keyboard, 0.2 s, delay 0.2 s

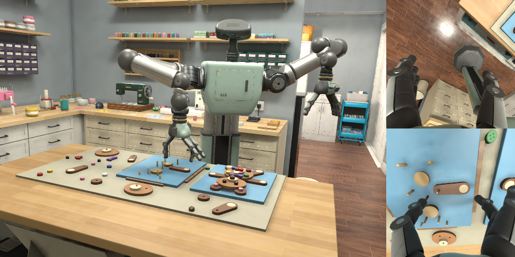R -45 382 1313, 1 100 0, 93 -1 -37, 98, tips 0 -59 145, 23 103 129, 0 56 146, -23 103 129. L 594 191 1469, 0 100 0, -99 0 -14, 126, tips 0 76 145, 23 -74 147, 0 -74 147, -23 -74 147. Base. Camera 1324, 1 19 98, 100 -4 0

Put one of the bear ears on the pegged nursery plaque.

R> a48 r1 s24 e2 x28 thumb 0 3 0 middle 0 -7 0 L> a1
